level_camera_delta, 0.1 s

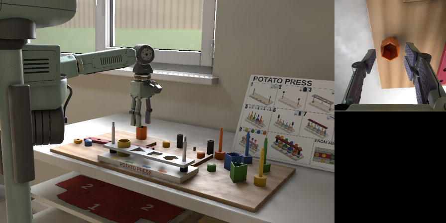R -85 301 1331, 0 100 0, -63 0 -78, 53. Base. Camera 1184, 1 19 98, 100 -3 0

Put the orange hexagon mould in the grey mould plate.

R500516500500500500500 B500500500
